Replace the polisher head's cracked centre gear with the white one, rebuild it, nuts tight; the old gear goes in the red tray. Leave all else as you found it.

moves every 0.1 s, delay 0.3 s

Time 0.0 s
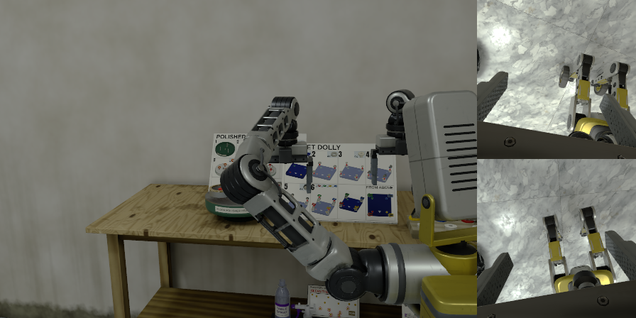C512 R603580549500600500600500493110e659543507 L527581542500600500600500493110e501555481

hold
R500499500 L500499500
R500495500e500495500 L500495500e500495500
R500490500e500489500 L500489500e500489500
R500485500e500483500 L500484500e500484500
R500480500e500481500 L500481500e500481500
R500476500e499480500 L500477500e501478500
R500474500e498480500 L500474500e502477501
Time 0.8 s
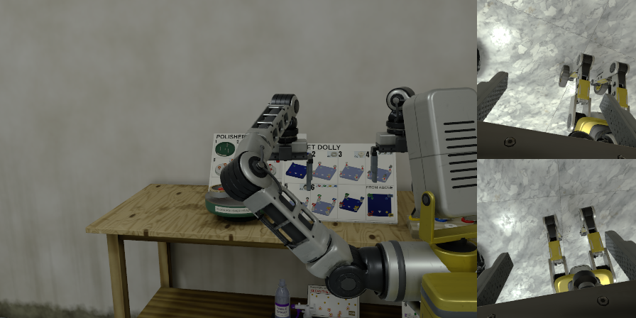C512 R603577549500600499600500493110e659541507 L527578542500600500600500493110e501553481

R500477500e499480500 L500477500e501479500
R500480500e500480500 L500480500e500480500
R500480500e500480500 L500480500e500480500
R500481500e500480500 L500481500e499480500
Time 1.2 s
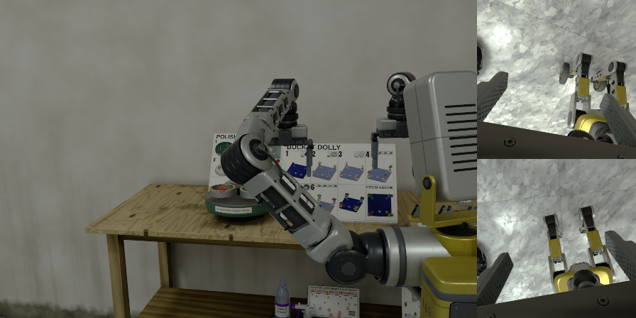C512 R603567549500600500600500493110e658532507 L527568542500600500600500493110e502543482

R500481500e500480500 L500481500e500480500
R500481500e501480500 L500481500e500480500
R500480500e500480500 L500480500e500480500
R500480500e500480500 L500480500e500480500
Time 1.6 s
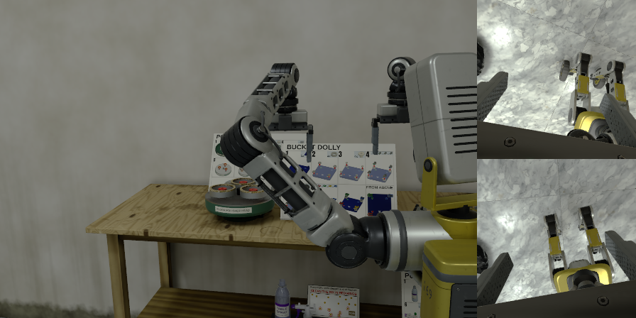C512 R603559549500600500600500493110e658523507 L527560542500600500600500493110e502534482

R500480500e500480500 L500480500e500480500
R500481500e501480500 L500481500e499480500
R500480500e500479500 L500480500e499480500
R500478500e500479500 L500479500e500479500
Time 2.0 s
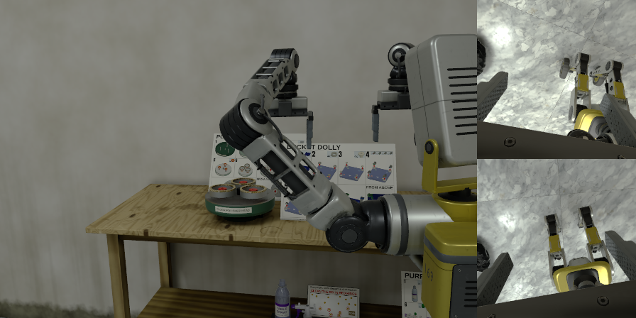C512 R603549549500600500600500493110e658514507 L527551542500600500600500493110e502526482

R500479500e500479500 L500479500e500479500
R500480500e500479500 L500479500e500479500
R500480500e500479500 L500480500e500480500
R500480500e500480500 L500480500e500480500
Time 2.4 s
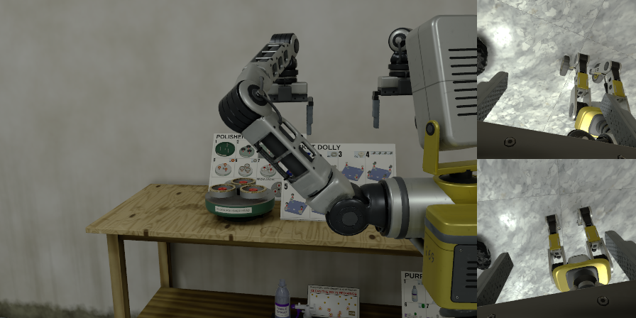C512 R603541549500600499600500493110e658505507 L527543542500600500600500493110e501517482

R500480500e500480500 L500481500e500480500
R500481500e501480500 L500482500e499480500
R500485500e502479500 L500484500e498482500
R500490500e502484500 L500489500e498486500
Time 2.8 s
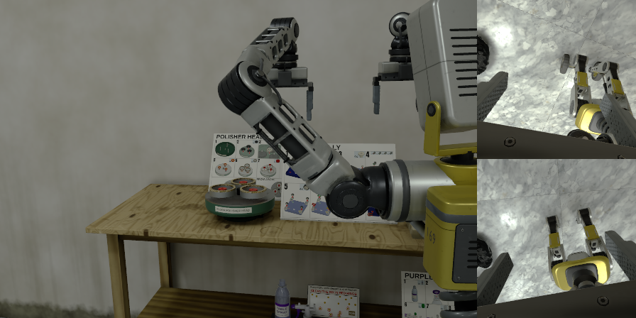C512 R603531549500600499600500493110e658496507 L527532542500600500600500493110e501507482

R500494500e501492500 L500495500e499493499
R500498500
hold
hold
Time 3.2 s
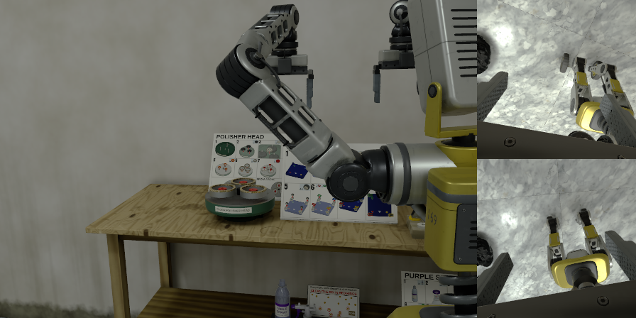C512 R603525549500600500600500493110e659488507 L527526542500600500600500493110e501500481

L500499500
B502500503
B506500512
B511500524
R499500501 B516501537
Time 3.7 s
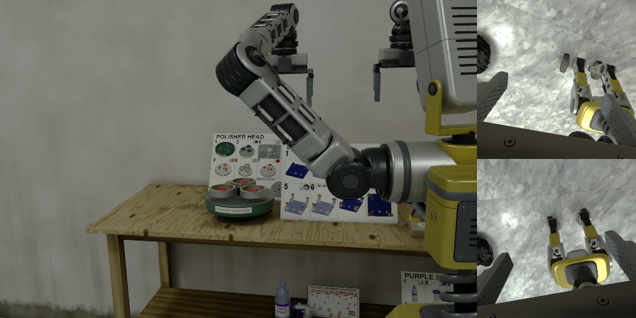C512 R603524549500600500600500493110e659487507 L527525542500600500600500493110e501499481

L499500500 B522501547
B526501556
B529501564
B532502570
